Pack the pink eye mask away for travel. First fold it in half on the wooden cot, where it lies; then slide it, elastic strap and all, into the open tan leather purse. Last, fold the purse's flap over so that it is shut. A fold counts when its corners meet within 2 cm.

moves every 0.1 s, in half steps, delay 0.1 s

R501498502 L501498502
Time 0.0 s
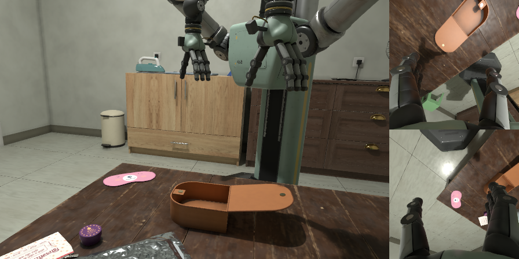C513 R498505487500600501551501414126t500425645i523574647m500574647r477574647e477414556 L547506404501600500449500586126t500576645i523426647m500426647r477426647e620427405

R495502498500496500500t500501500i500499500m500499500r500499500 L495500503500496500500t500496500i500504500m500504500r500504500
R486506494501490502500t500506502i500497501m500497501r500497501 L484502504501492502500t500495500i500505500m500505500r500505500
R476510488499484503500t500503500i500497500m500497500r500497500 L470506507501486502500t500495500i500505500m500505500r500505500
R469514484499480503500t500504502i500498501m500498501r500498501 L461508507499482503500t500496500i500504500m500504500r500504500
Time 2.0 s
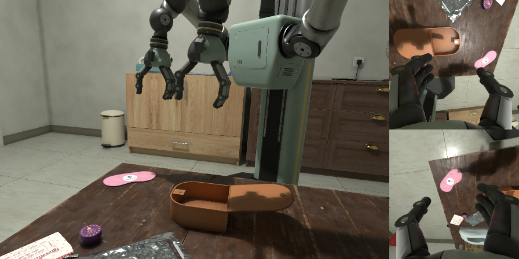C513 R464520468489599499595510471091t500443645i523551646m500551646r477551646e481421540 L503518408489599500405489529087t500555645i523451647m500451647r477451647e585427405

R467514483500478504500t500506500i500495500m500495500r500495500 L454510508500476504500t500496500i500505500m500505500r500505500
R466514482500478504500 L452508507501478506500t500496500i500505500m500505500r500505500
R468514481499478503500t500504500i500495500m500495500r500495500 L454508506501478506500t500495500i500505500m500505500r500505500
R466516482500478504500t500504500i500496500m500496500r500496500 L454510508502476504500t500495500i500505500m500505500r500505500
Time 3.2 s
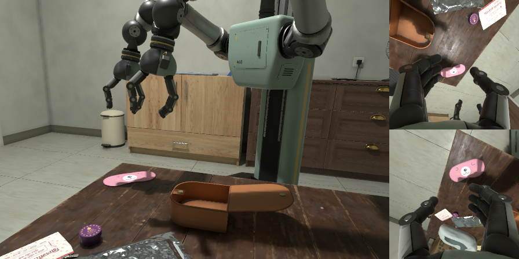C513 R440531454483598494595518524058t500459645i523535646m500535646r477535646e479438527 L470526411482598494405481475054t500540645i523469647m500469647r477469647e556435413

R467514483500478504500t500505500i500495500m500495500r500495500e502542477 L454510508500478504500t500495500i500505500m500505500r500505500
R467516483499478503500t500505500i500496500m500496500r500496500e504544473 L456510507500478504500t500495500i500505500m500505500r500505500
R469514484499480503500t500505500i500496500m500496500r500496500e507542474 L461508507500480504500t500495500i500506500m500506500r500506500
R476512488500482504500t500505500e510538475 L469506505500484504500t500495500i500505500m500505500r500505500
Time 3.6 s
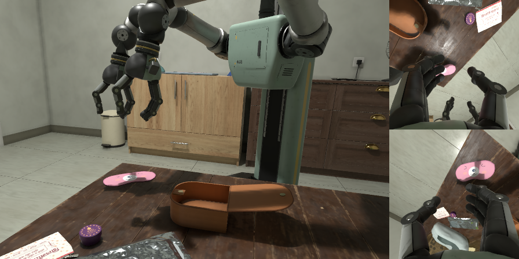C513 R433535451482598491590520538049t500464645i523531646m500531646r477531646e479445524 L462528412480598491410478461044t500536645i523474647m500474647r477474647e549438416

R484506495499490503500t500505500 L482504505501490502500t500495500i500505500m500505500r500505500
R495500498t500502500 L495500503t500494500i500506500m500506500r500506500
Rt500508498i500495499m500495499r500495499 Lt500494500i500506500m500505500r500505500
Rt500502500i500499500m500499500r500499500 Lt500494500i500506500m500506500r500506500
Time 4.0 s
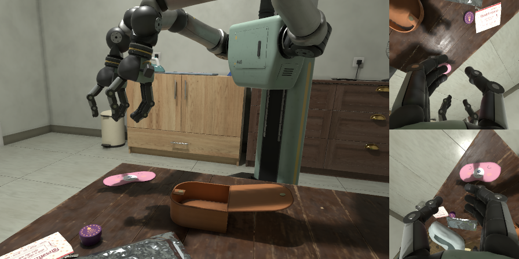C513 R430536449482598490587521544041t500469645i523528646m500528646r477528646e480449521 L458529412480598491413478455030t500529645i523481647m500481647r477481647e545440419

R502498504500500500500t500504499i500498500m500498500r500498500 Lt500494500i500506500m500506500r500506500
Rt500499501i500502501m500502501r500502501 Lt500494500i500506500m500506500r500506500
Lt500494500i500506500m500506500r500506500
L502496504t500494500
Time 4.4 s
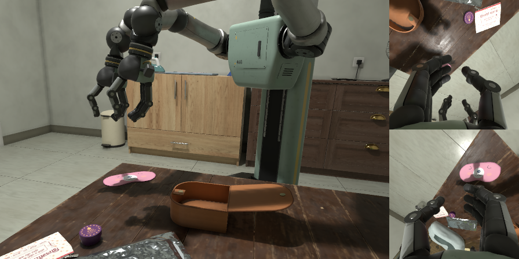C513 R430536449482598490587521544039t500471645i523528647m500528647r477528647e480449521 L458529412480597491413478456017t500523645i523488647m500488647r477488647e545440419

Lt500494500
L501496502t500494500
Lt500494500
Lt500494500
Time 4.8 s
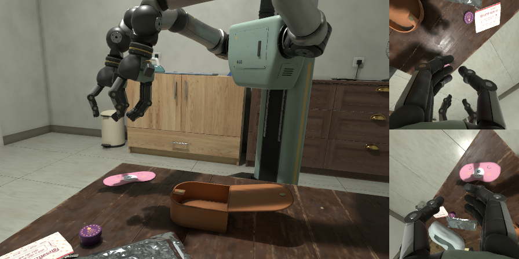C513 R430536449482598490587521544040t500470645i523528647m500528647r477528647e480449521 L458529412480597491413478456008t500516645i523491647m500490647r477490647e545440419

R502500504 Lt500498499i500501499m500501499r500501499
R502506504e504514494 L502506504t500494497i500503498m500504498r500504498e496506505
R502518504e504528494 L502518504t500498500i500499500m500500499r500499500e496520505
R502532504e504540494 L501530502i500499501m500499501r500499501e495536503
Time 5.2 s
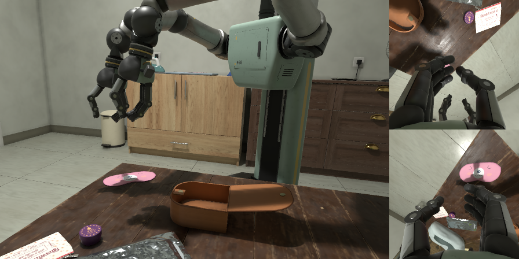C513 R430538449482598490587521544040t500470645i523528647m500528647r477528647e481451521 L458531412480597491413478456001t500511644i523492646m500492645r477492646e545442419

R501542502e502548495 L500540500t500500501m500498501e495544503
R502550504e502552495 L501550502e494548501
R502546504e502552495 L502546504e496548500
R502534504e503544496 L501536502e496542502
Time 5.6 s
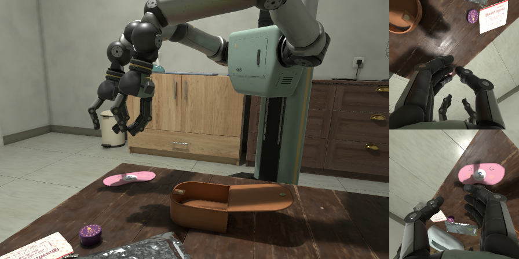C513 R430548449482598490587521544040t500470645i523528647m500528647r477528647e480459521 L458540412480597491413478456003t500511645i523491647m500491647r477490647e545449419

R502532504e504542495 L501532502e496540502
R502534504e504544495 L501534502e495540503
R501536502e504544494 L501536502e496540502
R502534504e504544495 L501534502e496540502
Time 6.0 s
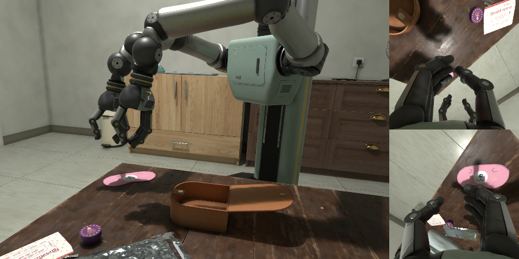C513 R430557449482598490587521544040t500470645i523528647m500528647r477528647e480469521 L458549412480597491413478456003t500511645i523491647m500491647r477491647e545459419

R502534504e503544496 L501534502e496542502
R502536504e503544496 L501536502e496542502
R501536502e504544494 L501536502e496540502
R501534502e504542494 L501534502e496538502
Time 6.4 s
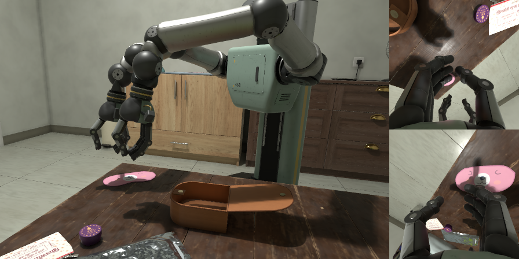C513 R430564449482598490587521544040t500470645i523528647m500528647r477528647e480475521 L458557412480597491413478456003t500511645i523491647m500491647r477491647e545466419

R502530504e503538496 L501530502e496536502
R502530504e503540496 L501530502e497536504
R502530504e503542496 L501530502e497538504
R502526504e504538495 L501526502e497538504
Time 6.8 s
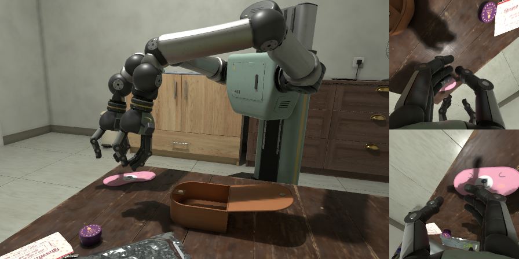C513 R430572449482598490587521544040t500470645i523528647m500528647r477528647e480485521 L458565412480597491413478456003t500511645i523491647m500491647r477491647e545475419

R501516502e504528495 L501514502e497528504
Re504514495 L501502502
hold
hold
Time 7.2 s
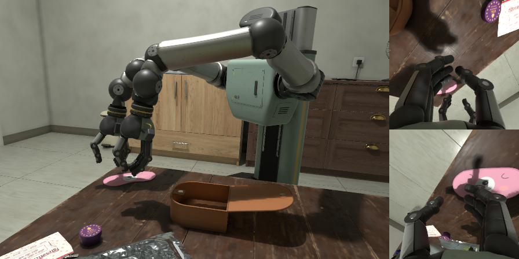C513 R430574449482598490587521544040t500470645i523528647m500528647r477528647e481488521 L458567412480597491413478456003t500511645i523491647m500491647r477491647e545478419

hold
hold
R503518505
R501536506501500502500e494536496
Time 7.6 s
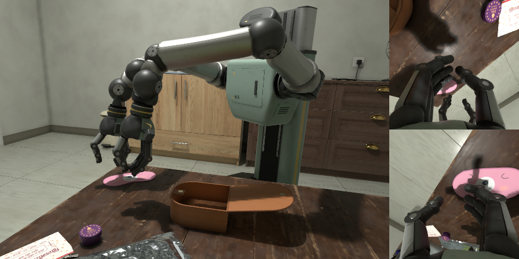C513 R430576449482598490587521544040t500470645i523528647m500528647r477528647e480488521 L458567412480597491413478456003t500511645i523491647m500491647r477491647e545478419

R501546506e493546495
R503548505e494540496
R502542504e499534494
R501534502e501534493
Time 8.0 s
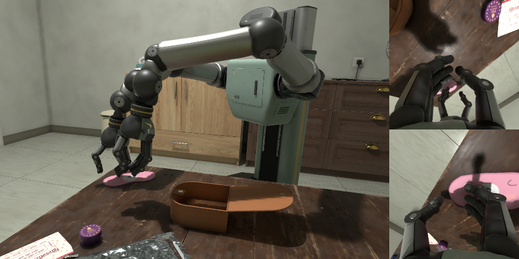C513 R431585450481598491587521544040t500470645i523528647m500528647r477528647e479494521 L458567412480597491413478456003t500511645i523491647m500491647r477491647e545478419

R501518502e500524496
R502504504e501514497
hold
hold
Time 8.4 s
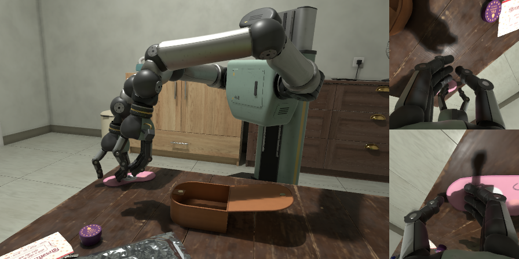C513 R430588450481598491587521544040t500470645i523528647m500528647r477528647e478498521 L458567412480597491413478456003t500511645i523491647m500491647r477491647e545478419

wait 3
R502498504
hold
R502496504
hold
hold
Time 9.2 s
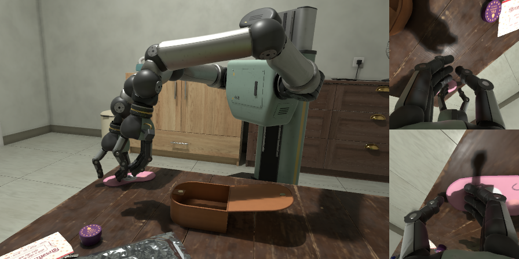C513 R431588450481598491587521544040t500470645i523528647m500528647r477528647e478498521 L458567412480597491413478456003t500511645i523491647m500491647r477491647e545478419

R501500502
R501502502
R501502502
R501502502
R502504504
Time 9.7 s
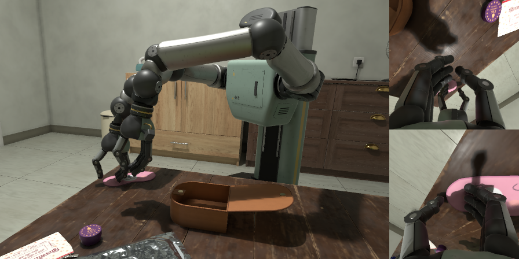C513 R430589450481598491587521544040t500470645i523528647m500528647r477528647e478499521 L458567412480597491413478456003t500511645i523491647m500491647r477491647e545478419

R505506504501500497500
R510506506503500492500
R516506510504498491500
R520506512505498488500r500501500
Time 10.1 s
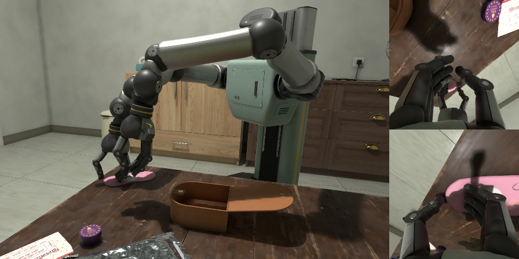C513 R431590450485598492588517545039t500470645i523526646m500526646r477527647e479500519 L458567412480597491413478456003t500511645i523491647m500491647r477491647e545479419

R523506515507500487500
R525506514507500487500i500503500m500503500r500502500
R528506515508500485500
R528506515508500485500i500504500
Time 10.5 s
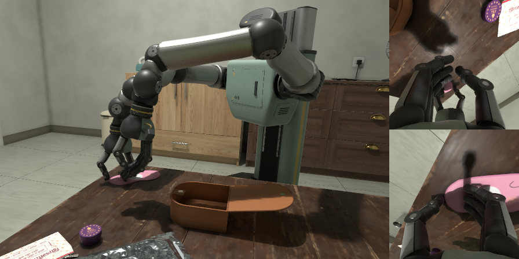C513 R436590453494600497589507546038t500470645i523526646m500526646r477527646e483502516 L458567412480597491413478456003t500511645i523491647m500491647r477491647e545479419

R526504511507500487500i500504501m500504501
R522504511506500490500r500502500
R517504511504500491500i500503501
R514502509r500502501
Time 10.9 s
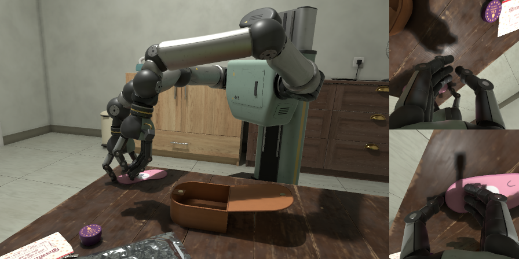C513 R440591455503600502589497546040t500470645i523528646m500528646r477528646e486505513 L458567412480597491413478456003t500511645i523491647m500491647r477491647e545479419

R508502507
Rr500500501
Rr500499500
hold
R505504504i500501501
hold
R505506504
Rt500501500i500501500m500501501
R505506506t500503500i500497500m500497501r500497500
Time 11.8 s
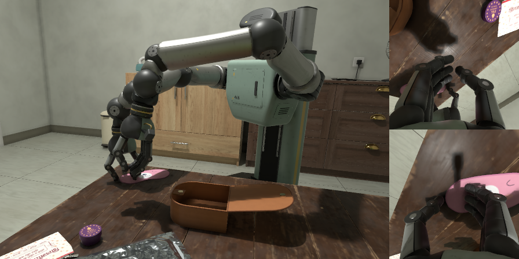C513 R441591455504600502589495545041t500470645i523529647m500529647r477528647e486504513 L458567412480597491413478456003t500511645i523491647m500491647r477491647e545479419

R508506507t500504499i500497499m500499499r500498499
R508506507t500508498i500495499m500497499r500496499
R508506507t500512497i500494499m500495499r500494499
R509504509t500513497i500493499m500495499r500494499
